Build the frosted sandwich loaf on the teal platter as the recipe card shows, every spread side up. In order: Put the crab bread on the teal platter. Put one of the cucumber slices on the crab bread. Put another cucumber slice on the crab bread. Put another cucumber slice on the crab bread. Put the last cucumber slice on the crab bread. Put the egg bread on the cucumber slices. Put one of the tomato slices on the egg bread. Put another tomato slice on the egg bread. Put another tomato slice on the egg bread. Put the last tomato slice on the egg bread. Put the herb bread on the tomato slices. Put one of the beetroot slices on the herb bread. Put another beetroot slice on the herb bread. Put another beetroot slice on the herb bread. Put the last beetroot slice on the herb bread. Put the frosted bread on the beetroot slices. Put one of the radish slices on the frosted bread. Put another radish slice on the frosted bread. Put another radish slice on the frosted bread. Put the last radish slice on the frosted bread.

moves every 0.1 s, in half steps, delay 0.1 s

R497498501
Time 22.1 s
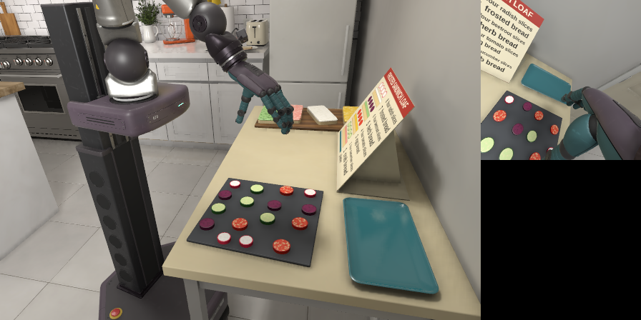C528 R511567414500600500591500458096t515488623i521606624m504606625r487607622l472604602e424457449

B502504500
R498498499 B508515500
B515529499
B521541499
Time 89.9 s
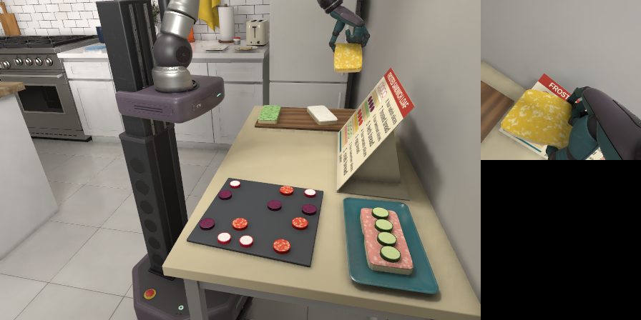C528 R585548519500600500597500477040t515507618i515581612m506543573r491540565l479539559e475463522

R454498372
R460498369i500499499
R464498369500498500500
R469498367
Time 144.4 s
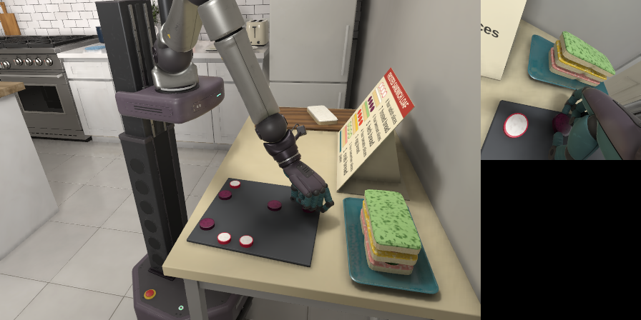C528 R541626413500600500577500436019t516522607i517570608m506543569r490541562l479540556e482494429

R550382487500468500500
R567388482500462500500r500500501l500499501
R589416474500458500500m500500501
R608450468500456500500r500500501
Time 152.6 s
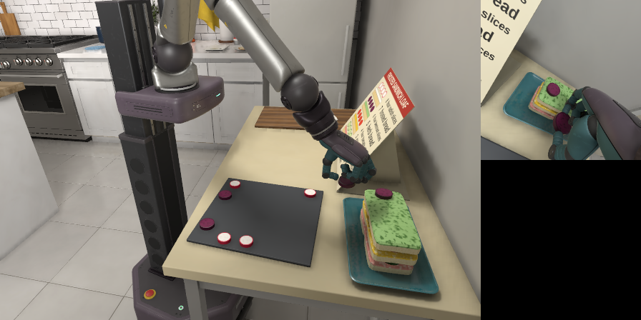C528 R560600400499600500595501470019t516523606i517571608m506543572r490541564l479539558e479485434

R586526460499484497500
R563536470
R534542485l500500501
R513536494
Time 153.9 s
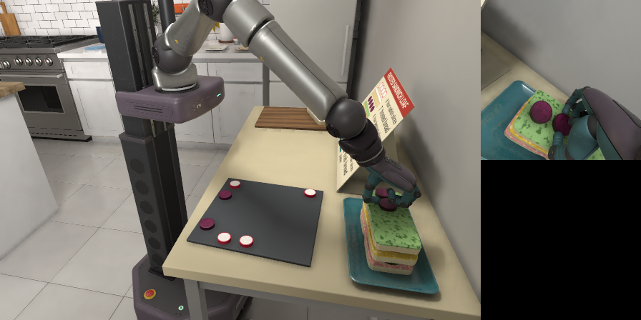C528 R579610391500600500598500480021t516522607i517572608m506543573r490541565l478539559e491503428

hold
Rt500498500i500502500
hold
R497494501
R487476501
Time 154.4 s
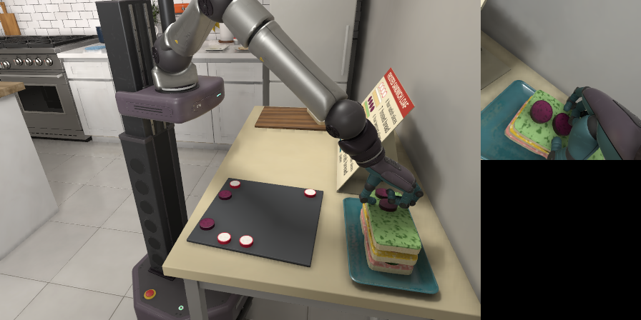C528 R578610391500600500598500480031t516515608i516578608m506543574r490540566l478539559e491503428

R471456504500502500500
R435452508500508500500
R402464510500516500500
R378480512500524500500
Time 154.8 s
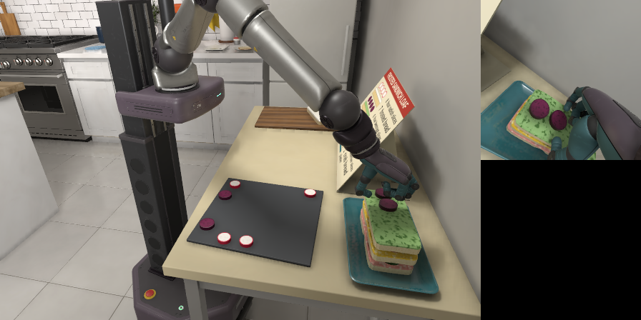C528 R574605391500600500598500479031t516515607i516578608m506543574r490540566l478539559e487497429

R371492513500528500500
R371502513500532500500
R373510514502534501500
R373518514501538503500
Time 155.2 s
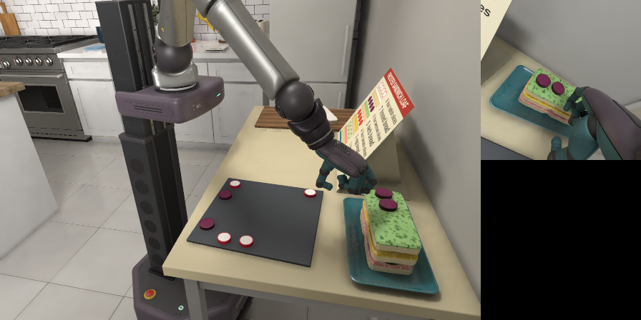C528 R551602393500600500593499463031t516515607i516578608m506543574r490540566l478539559e472486431

R374522512501540503500
R373526514499540502500
R373526514500540500500e428494492
R373526514500540500500e424500491
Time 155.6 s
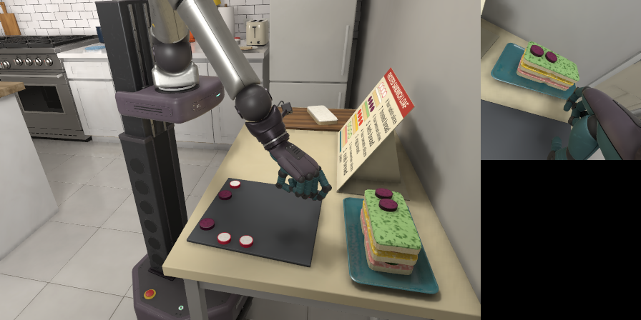C528 R529606396500600500581500441031t516515607i516578608m506543574r490540566l478539559e461481432

R374526512500540500500
R374528512500538500500
R375528515500536500500
R377530514499532502500
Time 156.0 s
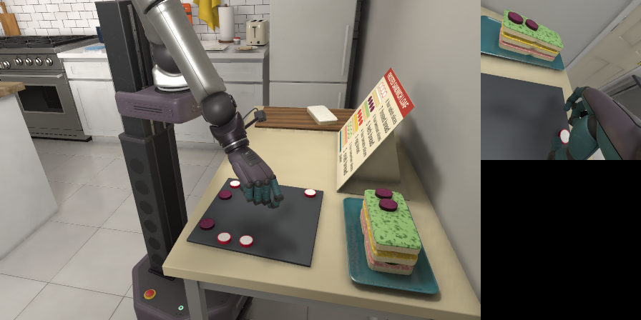C528 R508611398500600500566500425031t516515607i516578608m506543574r490540566l478539559e447482430

R382530513501528503500
R395532512501524503500e426524491
R413532510500518500500e429530490
R440532507500512500500e447532487
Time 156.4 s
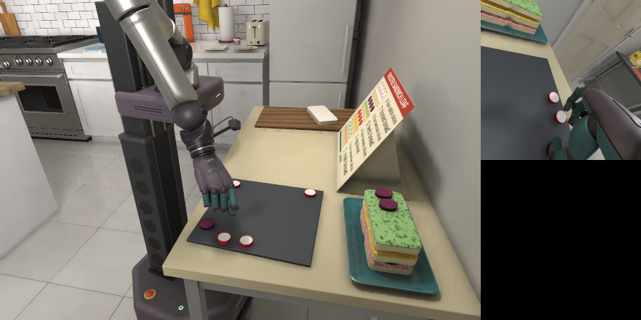C528 R484617400500600500548500412031t516515607i516578608m506543574r490540566l478539559e433485429

R462528505500508500500
R481518504
hold
hold
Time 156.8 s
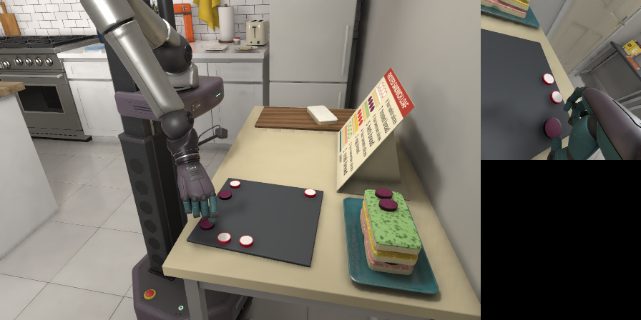C528 R476622401500600500543500410031t516515607i516578608m506543574r490540566l478539559e425490426

hold
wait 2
R501522503
R501542503
R501546503
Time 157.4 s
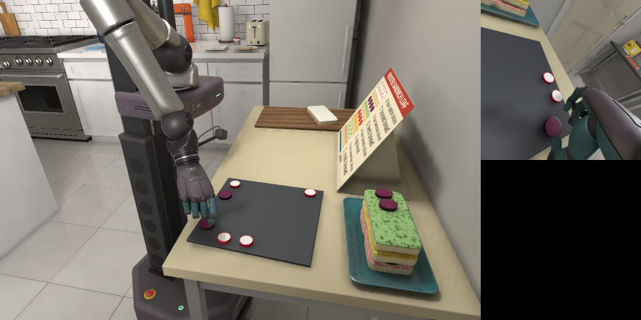C528 R476622401500600500543500410031t516515607i516578608m506543574r490540566l478539559e425491426

R499534502
R499518502
hold
hold
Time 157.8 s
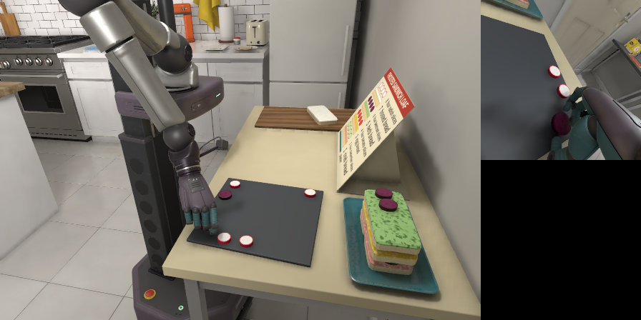C528 R476630401500600500543500410031t516515607i516578608m506543574r490540566l478539559e425498421

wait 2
Rt500503499i500495500
Rt501504499
Ri501495500
Rt500501500i500499500
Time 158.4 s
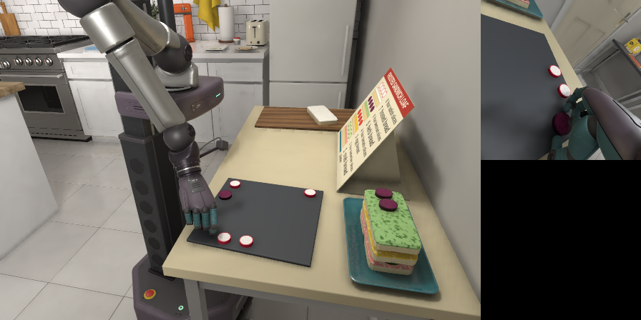C528 R476630401500600500543500410026t516518607i516575608m506543574r490540566l478539559e425499421

Rt500502500i500499500m500500499r500500499l501500499
Ri500499500m500500497r500500498l501500498
Rr500500497
Rt500501499i500499499m500500497l500500498
Rt500502499i500498499
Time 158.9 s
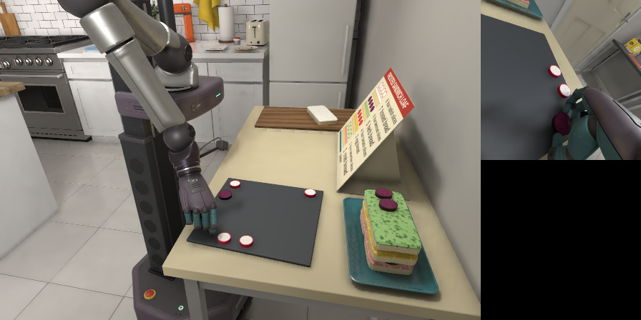C528 R476630401500600500543500410022t516521606i517572608m506543571r490540564l479539557e425499421

Rt500502500r500501499
hold
hold
R502476501i500498500
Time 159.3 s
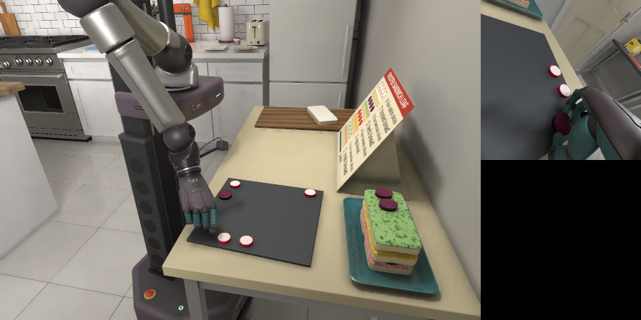C528 R476630401500600500543500410021t516522606i517571607m506543570r490541562l479539556e425499421

R507452498
R532432495500494500500m500500499
R562426489500488500500t500502500e551428541
R592434483500480500500i500498500e567440532
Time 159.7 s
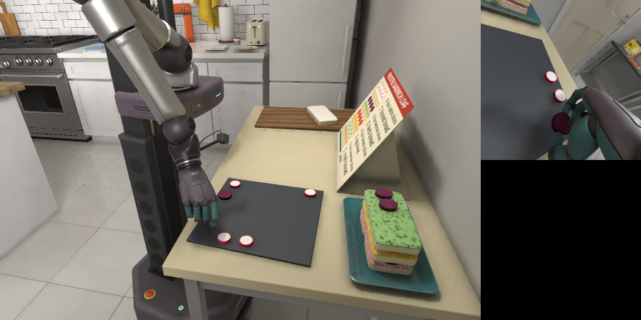C528 R477624401500600500544500410020t516522606i517571607m506543570r490541562l479539556e427491425

R608444479500474500500
R617456478500470500500
R620464477500466500500m500500501
R620468477500464500500i500499500r500500501
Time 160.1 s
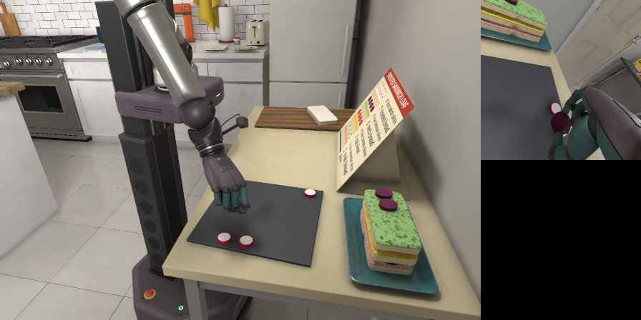C528 R496613397499600500556501417020t516522607i517570608m506543569r490541562l479539556e441482430

R620468477501462498500m500500502l500500501
R618466476499462497500r500499501
R620466477499460497500m500500502r500499501
R620468477498460499500l500500501
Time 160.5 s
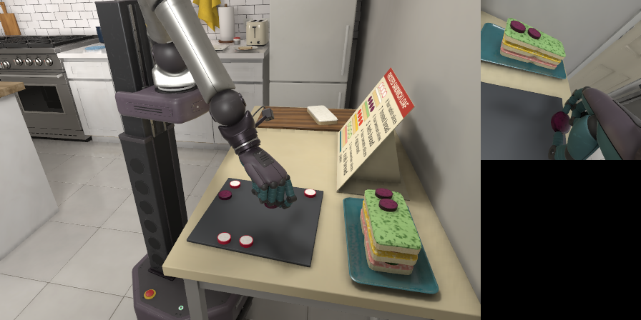C528 R518607392500600501574501433019t516523607i517570608m506543571r490541563l479539557e454481431

R620468477500460500500r500500501
R620472477500462500500m500500501
R618476476500462500500
R621486475498466499500l501500501
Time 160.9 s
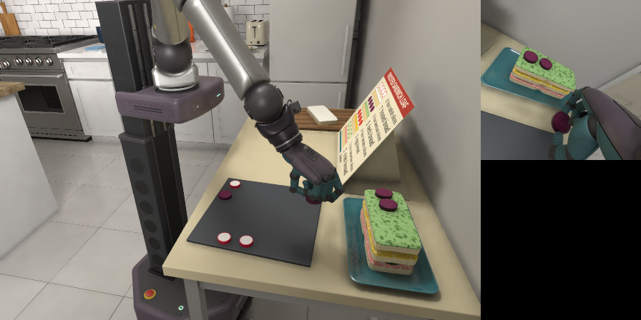C528 R537603388499600500587501451019t516523607i517570608m506543572r490540564l478539558e466484431

R622494476499468497500e574558485
R620504477501472498500r500500501e578568485
R613512478501476498500e575574488
R592526483498484499500e565576486
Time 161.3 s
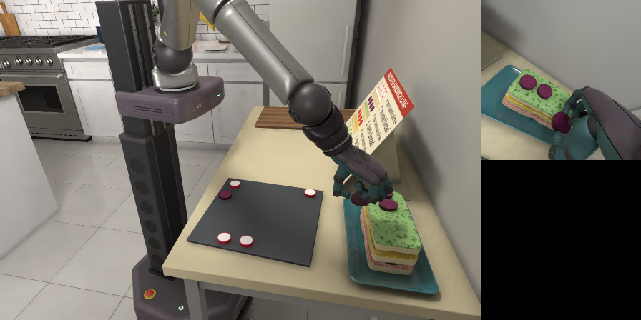C528 R562601383499600500596501473019t516523607i517570608m506543573r490540565l479539559e479494428

R566536489498490499500e550570487
R536540494e530554488
R514536497e516538491
R502524501
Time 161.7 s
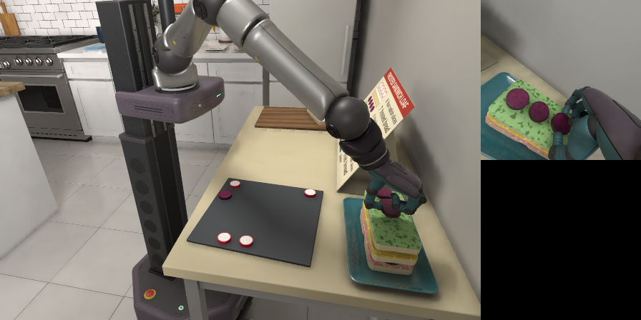C528 R575606380499600500598501481019t516523607i517570608m506543573r490540565l479539559e489506426

hold
hold
hold
hold
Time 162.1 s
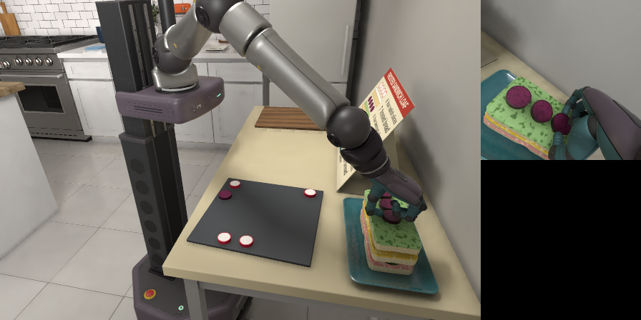C528 R576610380499600500598501481019t516523607i517570608m506543573r490540565l479539559e490508425

Rt501500500i500500499
R498500499t500497500i499503500m500500501
Rt499494500i499507500r500500501l500500501
Rt499494500i499507500m500500501
Rm500500501
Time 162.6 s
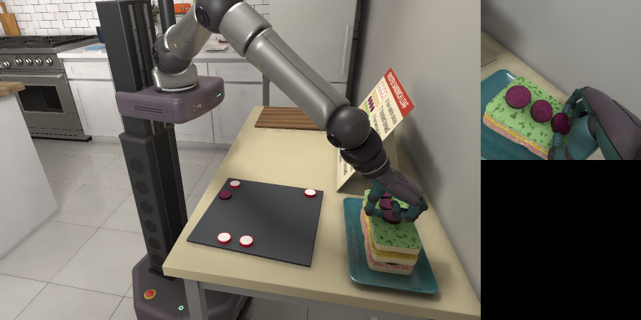C528 R576610380500600500598500481024t516520607i516574608m506543573r490540565l479539559e490508425

Rt500498500
hold
R497494503
R486474503
R470452506500498500500
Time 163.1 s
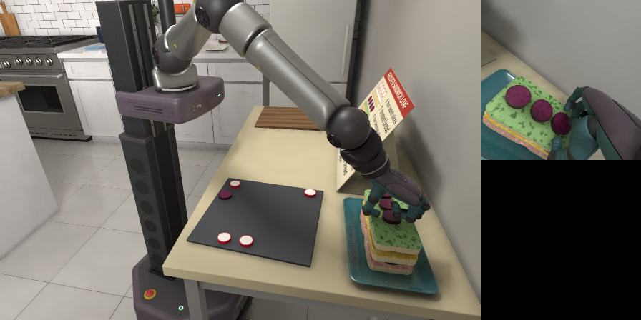C528 R576610380499600500598501481030t516516607i516578608m506543574r490540566l479539560e490508425

R432450511500492500500
R399464518500486500500
R376482524500482500500
R372494533500478500500
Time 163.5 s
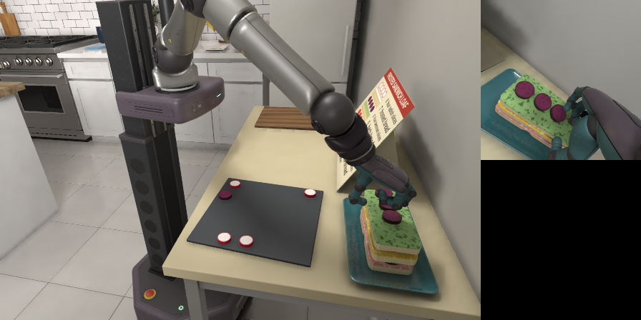C528 R566603381499600500599500485030t516516607i516578608m506543574r490540566l479539560e480499425

R376504545502474501500
R380512557502472501500
R384518565502472501500
R386522570500470500500
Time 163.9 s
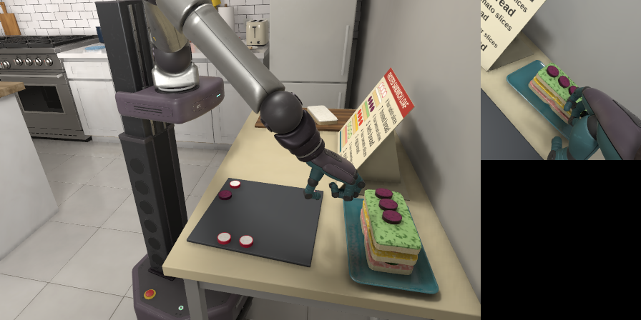C528 R544603389500600500600500499030t516516607i516578608m506543574r490540566l479539560e460494422

R391526574500470500500
R392528577502468501500
R396528578502468501500
R395526580502470501500
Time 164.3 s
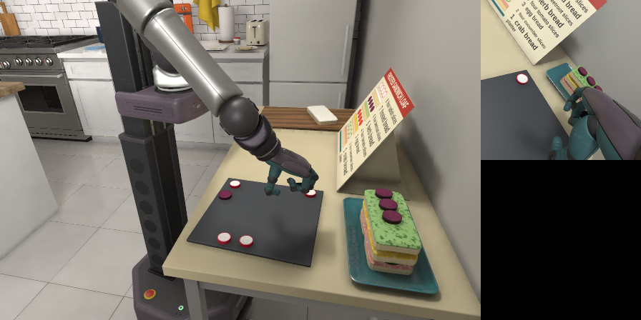C528 R526607400500600499599500516030t516516607i516578608m506543574r490540566l479539560e442493421

R397526581502470501500
R398526583502472501500e430500516
R401528582500474500500e436502516
R403528581500478500500
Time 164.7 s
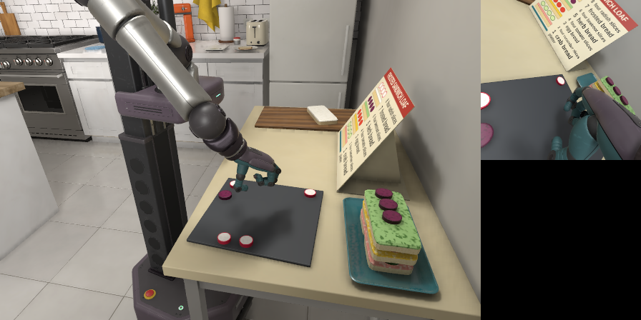C528 R505613416500600500593500536030t516516607i516578608m506543574r490540566l479539560e427494423

R414530570500482500500
R429532559502486501500
R450532543502490501500
R468528528502494501500
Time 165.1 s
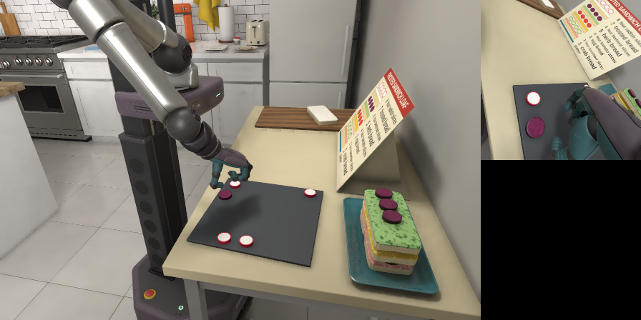C528 R489618429500600499588500548030t516516607i516578608m506543574r490540566l479539560e416495426

R484520515
R495508507499498502500
R499502502
hold
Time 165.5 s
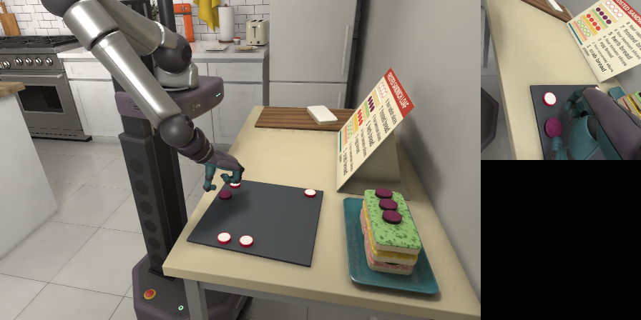C528 R485622433500600500587500550030t516516607i516578608m506543574r490540566l479539560e414498425

R500500500500500500500
R500502500
R499520502
R499540502
